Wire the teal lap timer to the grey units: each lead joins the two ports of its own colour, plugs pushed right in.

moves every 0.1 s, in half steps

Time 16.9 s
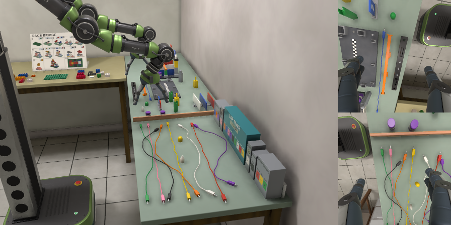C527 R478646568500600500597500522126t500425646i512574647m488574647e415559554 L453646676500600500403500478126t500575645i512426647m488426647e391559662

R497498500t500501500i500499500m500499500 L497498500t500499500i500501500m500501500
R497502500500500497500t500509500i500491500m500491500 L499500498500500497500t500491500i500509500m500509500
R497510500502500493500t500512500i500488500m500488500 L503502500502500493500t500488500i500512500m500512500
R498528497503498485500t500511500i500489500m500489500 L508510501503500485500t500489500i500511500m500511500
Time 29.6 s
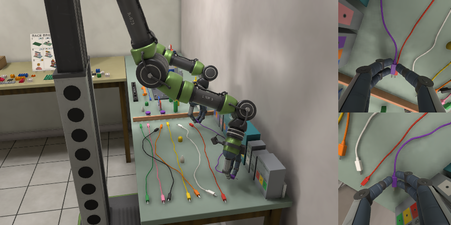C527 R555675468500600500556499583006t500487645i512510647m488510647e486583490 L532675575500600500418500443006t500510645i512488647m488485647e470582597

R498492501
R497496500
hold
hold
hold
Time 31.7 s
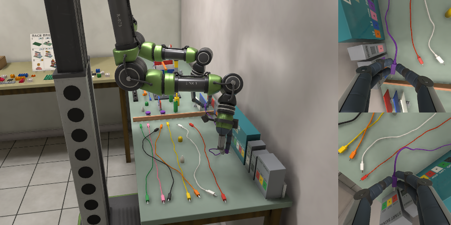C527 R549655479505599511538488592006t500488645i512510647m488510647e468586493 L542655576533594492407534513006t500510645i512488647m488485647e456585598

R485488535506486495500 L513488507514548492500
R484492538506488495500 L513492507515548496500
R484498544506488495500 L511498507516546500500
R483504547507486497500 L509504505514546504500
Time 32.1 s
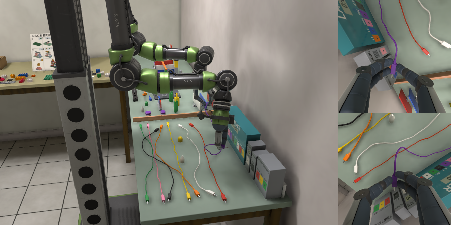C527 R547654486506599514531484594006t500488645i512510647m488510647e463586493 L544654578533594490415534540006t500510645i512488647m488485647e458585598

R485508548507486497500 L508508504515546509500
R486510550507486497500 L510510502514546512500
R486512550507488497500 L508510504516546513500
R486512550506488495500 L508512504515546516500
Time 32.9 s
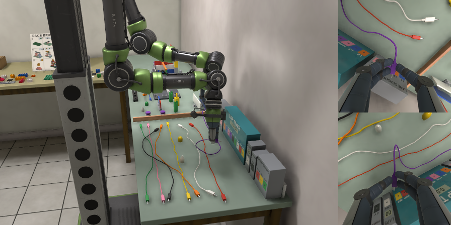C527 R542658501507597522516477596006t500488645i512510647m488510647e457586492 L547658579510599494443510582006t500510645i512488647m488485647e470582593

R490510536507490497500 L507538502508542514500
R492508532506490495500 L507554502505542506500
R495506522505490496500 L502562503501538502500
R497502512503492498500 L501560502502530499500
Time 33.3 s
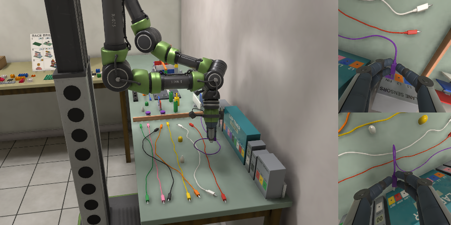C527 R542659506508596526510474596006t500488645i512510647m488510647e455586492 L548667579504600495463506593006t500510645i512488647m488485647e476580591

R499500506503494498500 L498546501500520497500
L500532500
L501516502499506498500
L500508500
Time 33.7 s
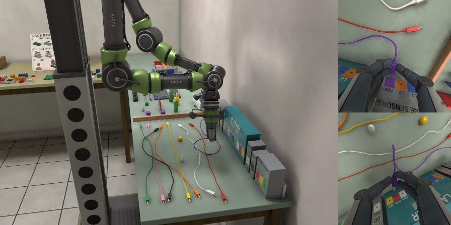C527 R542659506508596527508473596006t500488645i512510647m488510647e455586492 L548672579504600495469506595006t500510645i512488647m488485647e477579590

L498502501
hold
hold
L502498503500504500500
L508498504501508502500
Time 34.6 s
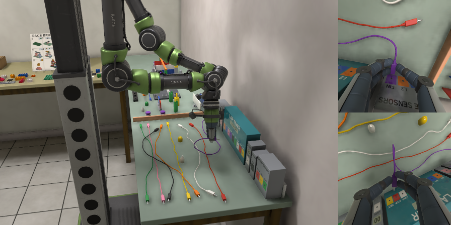C527 R542659506508596527508472596006t500488645i512510647m488510647e455586492 L552673580502600495476506597006t500510645i512488647m488485647e481577589

L512498503
hold
L507498502
hold
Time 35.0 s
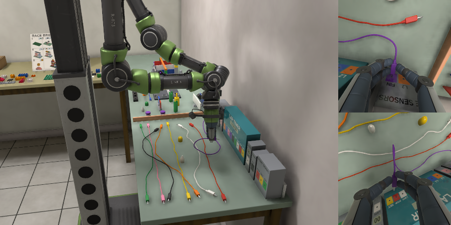C527 R542659506508596527508472596006t500488645i512510647m488510647e455586492 L553673580502600495476505597006t500510645i512488647m488486647e483576589

hold
hold
L506498501t500486494i500512495m500511496
L508496501t500485493i500513495
L515494503m500512496
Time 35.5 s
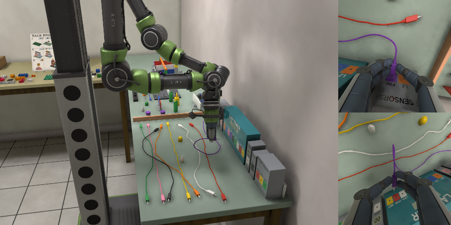C527 R542659506508596527508472596006t500488645i512510647m488510647e455586492 L553673580502600495476505597006t500510645i512488647m488486647e483576589

L521494504
L522494505
L524492504
L527492504
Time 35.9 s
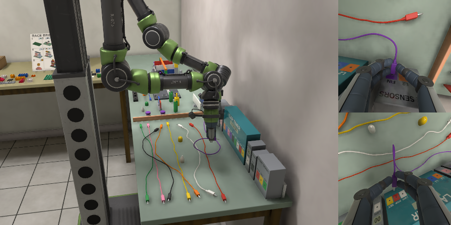C527 R541659506508596527508472596006t500488645i512510647m488510647e455586492 L554672580501600495477505597006t500510645i512488647m488486647e486575588

L527492504
L527492504
hold
L522492502
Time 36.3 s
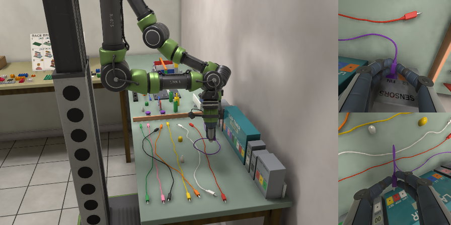C527 R541659506508596527508472596006t500488645i512510647m488510647e455586492 L555672581501600495478505597006t500510645i512488647m488486647e486574588

L518492501
L511494501
L504494499
L502496499
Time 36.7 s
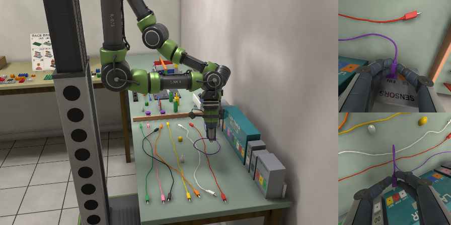C527 R542659506508596527508472596006t500488645i512510647m488510647e455586492 L554672580502600495478505597006t500510645i512488647m488486647e485575588

L499496498
hold
R497498500
hold
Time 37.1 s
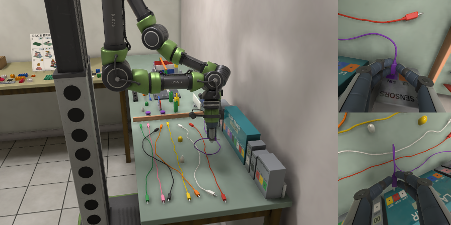C527 R542659507508596527508472596006t500488645i512510647m488510647e455586492 L554672580502600495477505597006t500510645i512488647m488486647e484576589

hold
hold
Lt500488495i500510496m500509497
Lt500496499i500503499m500503499
Lt500501500i500499500m500499500
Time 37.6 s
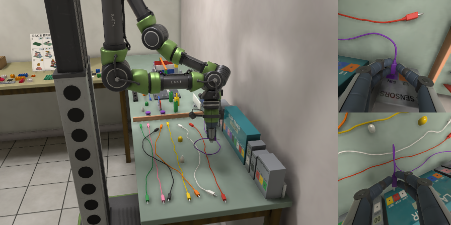C527 R542659506508596527508472596006t500488645i512510647m488510647e455586492 L554672580502600495477505597007t500511646i512487647m488485647e484576589

Lt500502500i500498500m500498500
Lt500503500i500497500m500497500
hold
Lm500497500
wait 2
L496498501m500498500
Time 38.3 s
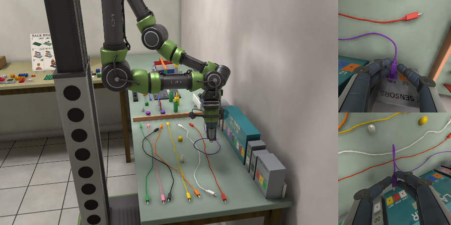C527 R542659506508596527508472596006t500488645i512510647m488510647e455586492 L554672580502600495477505597014t500514646i512484648m488482647e484576589

L493498501
Lm500498500
L494498499
Lt500502500m500501500
Lt500502499i500501499m500504499
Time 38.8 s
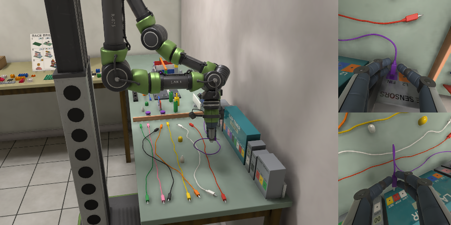C527 R542659506508596527508472596006t500488645i512510647m488510647e455586492 L554672580502600495476505597015t500514646i512484648m488481647e483576589

hold
Lm500504500
Lt500495500i500506500m500505500
Lt500496500i500505500m500505500
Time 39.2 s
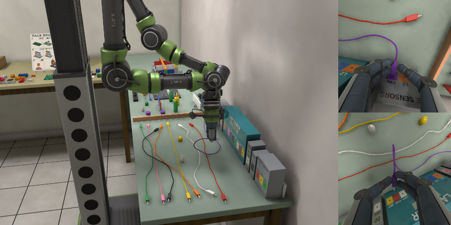C527 R542659506508596527508472596006t500488645i512510647m488510647e455586492 L554672580502600495476505597012t500515645i512486647m488485647e483576589

Lt500496500i500505500m500501500
Lt500501500i500506500
Lt500497499i500503499m500504499
Lt500490495i500507496m500510496
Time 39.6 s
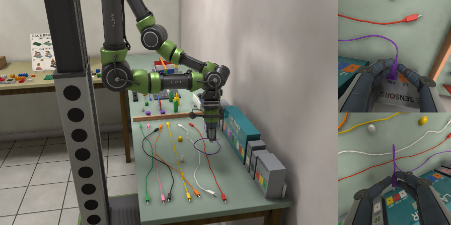C527 R542659506508596527508472596006t500488645i512510647m488510647e455586492 L554672580502600495476505597008t500513646i512490647m488486647e483576589

Lt500486493i500509495m500512495
Lt500487495
L501498502t500487495i500510496m500513495
L505498503t500486494i500511495m500514494
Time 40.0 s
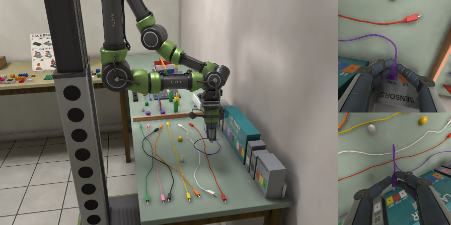C527 R542659506508596527508472596006t500488645i512510647m488510647e455586492 L553672580502600495476505597005t500511644i512491646m488487647e483576589

L511496504t500485493i500512495m500516494
L517496505t500484492i500513494m500515494
L523494507
L529494507
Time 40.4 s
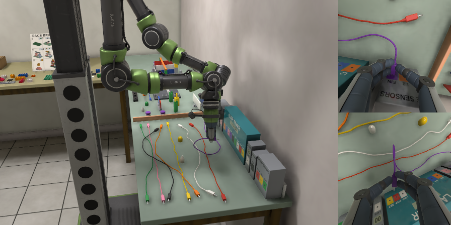C527 R541659506508596527508472596006t500488645i512510647m488510647e455586492 L554672580501600495477505597004t500510644i512491646m488486647e485575588

L532494508
L531494506
L531492506
L529488505
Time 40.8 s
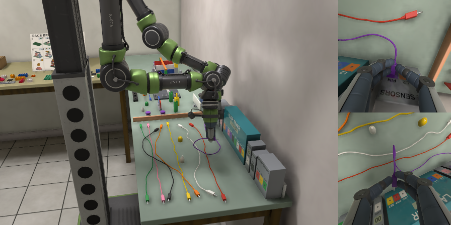C527 R541659506508596527508472596006t500488645i512510647m488510647e455586492 L555672580502600495478505597004t500510644i512491646m488486647e486574588

L529486507
L529488510
L529492510
L529498507
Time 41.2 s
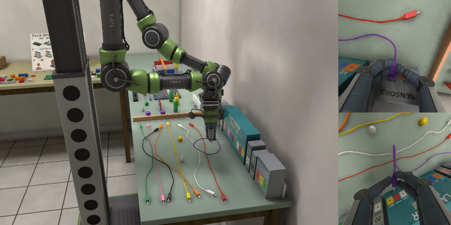C527 R541659506508596527508472596006t500488645i512510647m488510647e455586492 L555672580502600495479505598004t500509644i512490646m488486647e485575588

L529500505
L530500502
L531498501
L531492501
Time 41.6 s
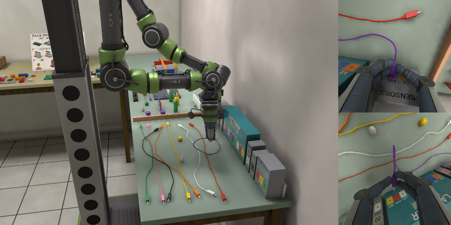C527 R541659506509596527508472596006t500488645i512510647m488510647e455586492 L555672580503600495479505598004t500510644i512491646m488486647e486574588

hold
L529492505
L528492506
L522494505
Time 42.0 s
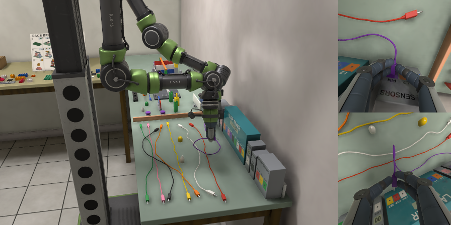C527 R541659506508596527508472596006t500488645i512510647m488510647e455586492 L555672580502600495479505598004t500509644i512491646m488486647e485575588

L515494503
L507496502
L500496500
L496498501
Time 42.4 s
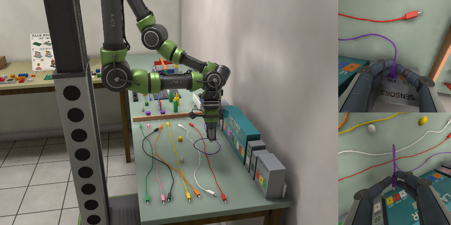C527 R542659506508596527508472596006t500488645i512510647m488510647e455586492 L555672580503600495478505597004t500510644i512491646m488486647e484576589

L494498499
hold
hold
L496498501
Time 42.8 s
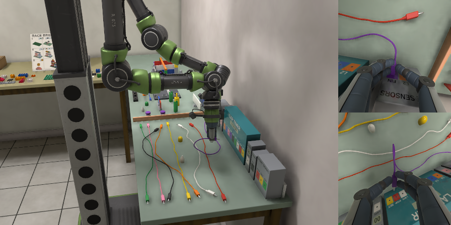C527 R542659506508596527508472596006t500488645i512510647m488510647e455586492 L554672580503600495477506597004t500509644i512491646m488486647e483576589

hold
hold
R503500510498496501500 L496492501t500487494i500511495m500514494
R510502522496492501500 L496484501t500495498i500504498m500508497
R522506544490484503500 L493470503t500504501i500496500m500501499
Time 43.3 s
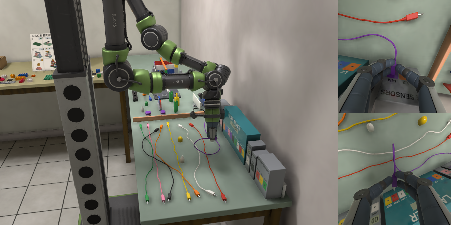C527 R543659508507596526506474596006t500488645i512510647m488510647e456586492 L554671580502600495477505597004t500510644i512492645m488486647e483576589

R532510566485478504500 L488454510497496500500t500507502i500493501m500499500
R544514587481470505500 L461450534493488498500t500508502m500497500
R552518604479464506500 L429452559486478496500t500505501
R554524606479462506500 L403456577481470495500m500499500
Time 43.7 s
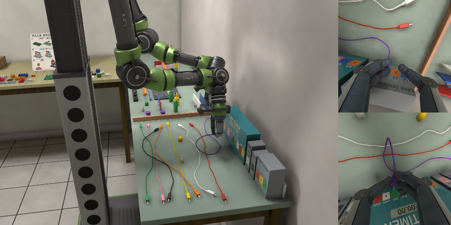C527 R550662522500599516490484598006t500488645i512510647m488510647e468586496 L548663586505599491469510595015t500517646i512485647m488485647e473581593

R549532597479462506500i500493497m500493497 L395460584479468493500
R533542571483468504500t500509496i500492496m500492496 L402464576479472493500
R519546543487476503500t500510496i500491496m500491496 L416470565483476495500
R508540519491486502500t500511495 L438478544488482497500
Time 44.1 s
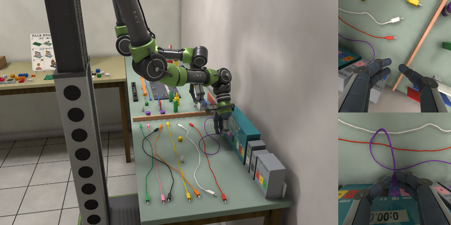C527 R556669533495600505473494596005t500488645i512510646m488510646e482583505 L532658598510598481456522587015t500517646i512485647m488485647e451586601

R502528506496492501500 L458486528493488498500
R502516499t500509496i500492497m500492497 L477492513
R499508498t500507497i500493497m500493497 L489496506499496498500
hold
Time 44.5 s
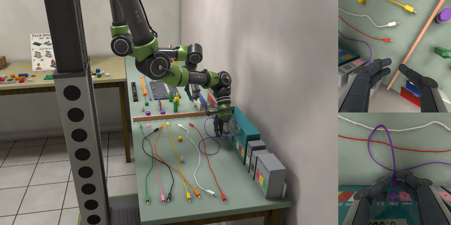C527 R556672534495600504471495595005t500488645i512510646m488510646e485582507 L529656600512597479452524584015t500517646i512485647m488485647e445586601

Rt500508497m500493498
hold
hold
R502498499
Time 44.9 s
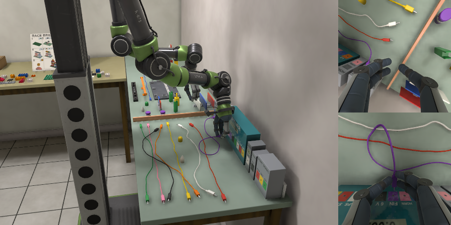C527 R556672534495600504471495595005t500487645i512510646m488510647e485582507 L529656600512597479452524584015t500517646i512485647m488485647e445586601

R507498499
R514498499502500499500
R518498501
R518498501
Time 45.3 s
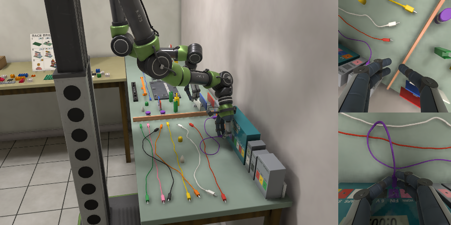C527 R559672534495600505471494595005t500487645i512510646m488510647e487582508 L529656600512597479452524584015t500517646i512485647m488485647e445586601

R517498502
R511500501
R510498502
Rt500509496
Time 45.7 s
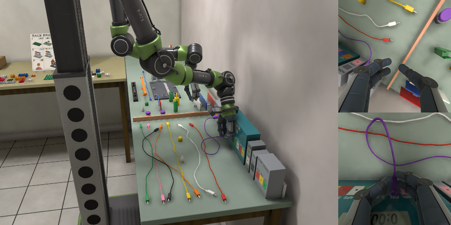C527 R560672534495600505471494595005t500488645i512510646m488510647e489581509 L528656600512597479452524584015t500517646i512485647m488485647e445586601

Rt500510496i500491497m500491496
Rt500511495i500490496 L500500500
hold
hold
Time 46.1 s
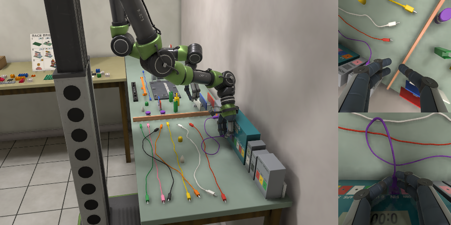C527 R561672534495600505471494595005t500488644i512510647m488510647e489581509 L529656600512597479452524584015t500517646i512485647m488485647e445586601

Rt500511496
R506498501t500514494i500488495m500488495
R508498501t500515493i500487494m500487494
R514498502
R521496504
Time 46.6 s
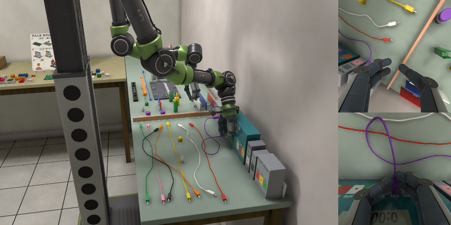C527 R561672534495600505471494595004t500489644i512510646m488510647e490580509 L529656600512597479452524584015t500517646i512485647m488485647e445586601

R524496504
R528494506
R531494506
R527494504
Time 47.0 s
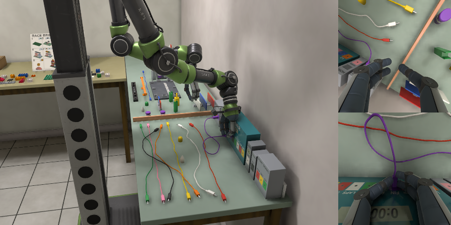C527 R563672534495600504470494595004t500489644i512511647m488510647e493579511 L528656600512597479452524584015t500517646i512485647m488485647e445586601

R527494504500502497500
hold
R524494504
R519494505
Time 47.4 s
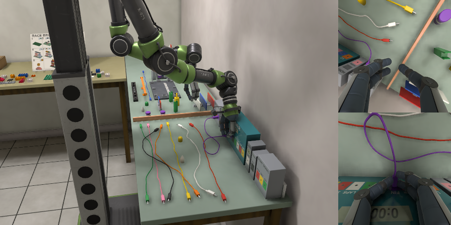C527 R563672534496600504470495595005t500489644i512511647m488511647e493579511 L528656600513597479452524584015t500517646i512485647m488485647e445586601

R512496503
R504496502
R498496501
R496498501
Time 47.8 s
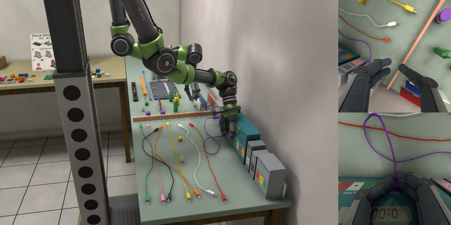C527 R563672534496600504471495595004t500489644i512511646m488511647e492580510 L529656600512597479452524584015t500517646i512485647m488485647e445586601

R493498501
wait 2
Rt500510496i500490496m500490496
Rt500511496i500489496m500489496
Rt500513495i500488495m500488495
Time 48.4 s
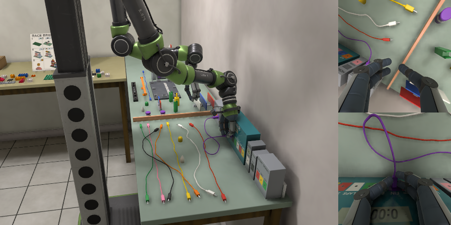C527 R563672534496600504471495596005t500489644i512510646m488511647e491580510 L529657600512597479452524584015t500517646i512485647m488485647e445586601

Rt500514494m500487495 Lt500504500i500495500m500496500
R496494498t500510496i500492496m500492496 L496500498500496500500t500505500m500495500
R496490498t500501499i500500499m500499499 L493500495501492502500t500504500
R496482498t500496501i500505500m500505500 L491502489501482504500
R496472498t500495501i500506500m500505500 L489504486501472504500i500499500
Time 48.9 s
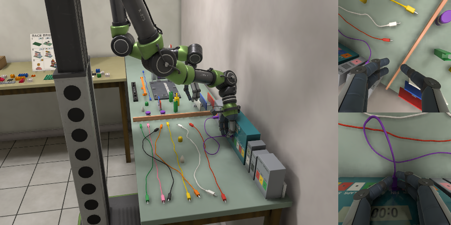C527 R562672534496600504471495596006t500488645i512511646m488512647e490580509 L528657600512597480450524583024t500521646i512480647m488480647e445586601

R493466485500504500500t500495501 L487508480500462503500
R487466467500512500500m500502500 L484510477498456501500
R479474445500520500500t500499500i500501500 L482510474499452498500
R474484426499526498500 L480510475496452495500
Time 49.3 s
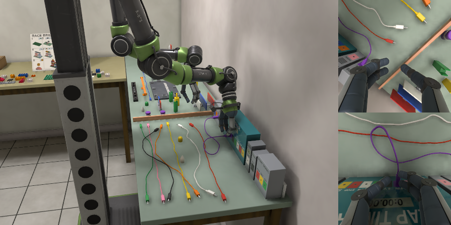C527 R561666530496600505476494597016t500483646i512516646m488516647e486582506 L526658596516597483430523568025t500522646i512480647m488480647e445586601

R467494414497530500500i500499500 L480510475497452493500
R466496409497532500500 L480510475495450494500
R466498409497532500500 L480510475495450497500
R466496409497532500500 L482510474493450498500
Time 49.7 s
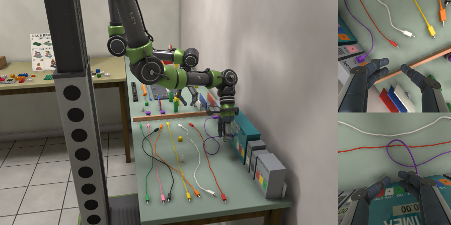C527 R556665516497600504493495600015t500483645i512515646m488516647e479584500 L523660592523596486415527545025t500522646i512480647m488480647e441586602

R466498409497532500500 L482512474493450501500
R464498411497532500500 L482514474493450503500
R466498409497532500500 L483514475494452505500
R467496411497532500500 L483514475493452508500
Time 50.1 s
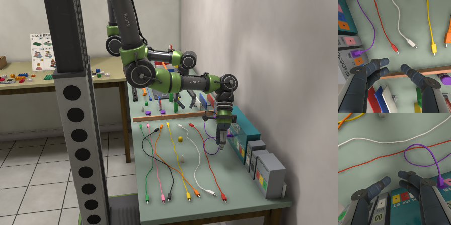C527 R551665501498600504512496599015t500483645i512515646m488516647e473586496 L521662588526596490406527518025t500522646i512480647m488480647e439586602

R466496409497532500500 L484514477494452512500
R466496412497532500500 L484516477496452514500
R464498411497532500500 L485518478495452517500
R467498411497532500500 L485518478497454518500
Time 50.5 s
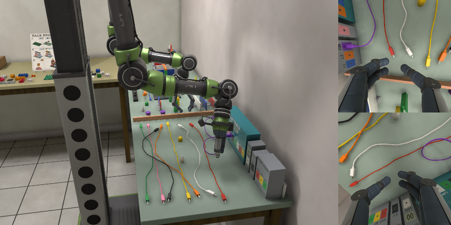C527 R546664486499600503530497595015t500483645i512515646m488516647e468586494 L518665584521598494403521491025t500522646i512480647m488480647e441586602

R466498409497532500500 L488518479499454521500
R467498411496532501500 L488520479500456523500
R466504412494532499500 L488520479500456523500
R467512414496530498500 L488522482501456520500
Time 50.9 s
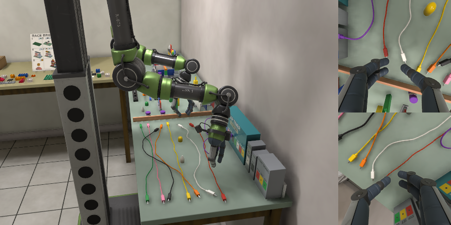C527 R541664471499600502547499588015t500483645i512515646m488516647e466586493 L516669581510599498406509466025t500522646i512480647m488480647e446586601

R469526420497528500500 L488524482500456516500
R473538427497524500500 L488526482500456513500
R477544442497520500500 L488524484499460508500
R481544454497514500500 L489520486499464506500
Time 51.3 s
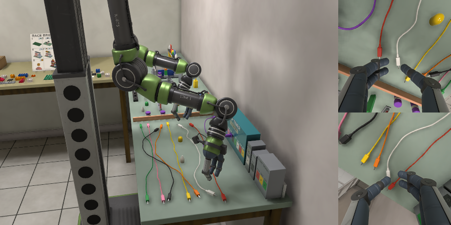C527 R536670458500600501559499581015t500483645i512515646m488516647e467586492 L515673578502600500417501444025t500522646i512480647m488480647e448586601

R486534470497510500500 L493514491500474503500
R491522482 L493508495501482502500
R495510491 L496504498
R496504495500502500500 L497502500500496500500
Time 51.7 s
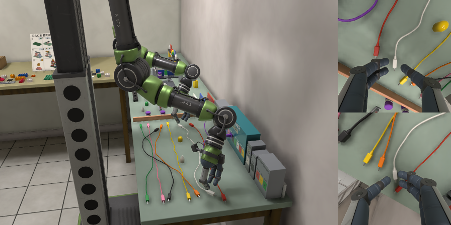C527 R535675454500600500563500578015t500483645i512515646m488516647e469586491 L514675576500600500425500434025t500522646i512480647m488480647e448586601

hold
hold
hold
R500508503t500496500i500505500m500504500 L497508500
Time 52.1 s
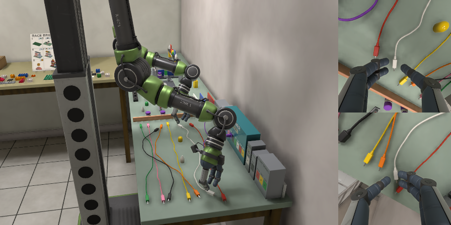C527 R535675454500600500563500577015t500483645i512515646m488516647e469586491 L514675576500600500425500433025t500522646i512480647m488480647e448586601

R498516504500498500500m500505500 L496518501
R499528506t500496500 L496528501500498500500
R498532504 L497532502
R498530504 L497530502
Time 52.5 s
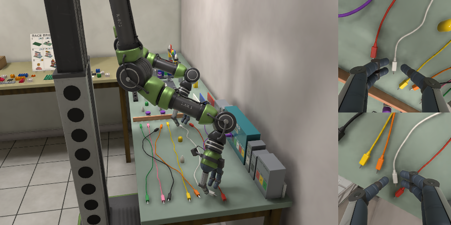C527 R535680455500600500563500578025t500479646i512520646m488520647e471586490 L513680576500600500426500433025t500522646i512480647m488480647e449586600

R497526502 L497526502
R498518501 L498518501
L498512501
R498504501
